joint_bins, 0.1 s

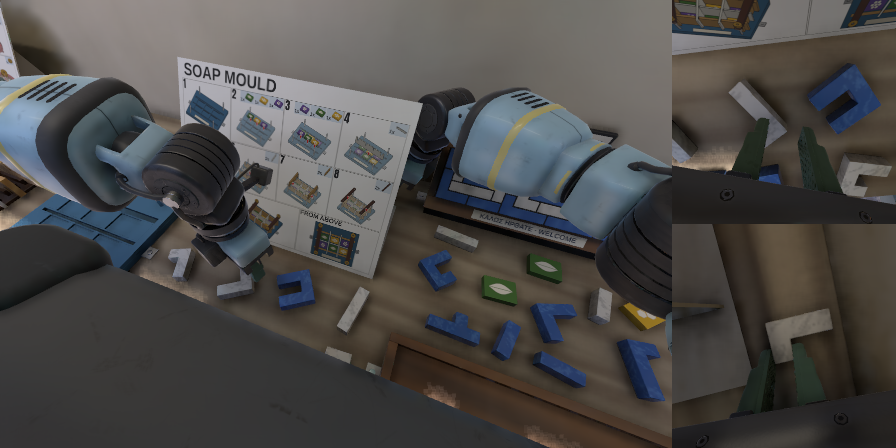R joints 111 -3 -99 48 98 -65 139, 629 64 888, 12 26 -96, 99 -2 12, 19. L joints 126 62 -107 143 -93 81 61, 321 235 928, 1 -1 -100, -33 -94 1, 30. Torso joints 425. Base. Head 21 53. Camera 173 27 1326, 56 21 -80, 36 -93 0

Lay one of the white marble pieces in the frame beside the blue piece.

133 129 131 131 129 122 127 22 128 128 128 128 128 128 128 71 128 128 128 128 128 128
